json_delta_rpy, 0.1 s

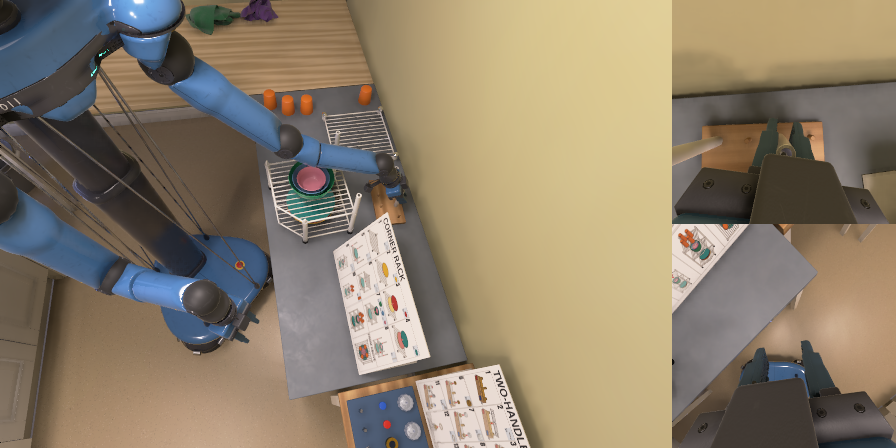R 492 -106 1019, 33 6 -94, 18 -98 0, 44. L 620 588 876, 43 26 -86, 50 -86 0, 18. Base. Camera 717 -148 1997, -19 40 -90, 83 55 7

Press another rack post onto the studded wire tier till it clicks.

{"left": {"position": {"x": 0.3, "y": 0.1, "z": 1.5}, "grip": 0.00}}
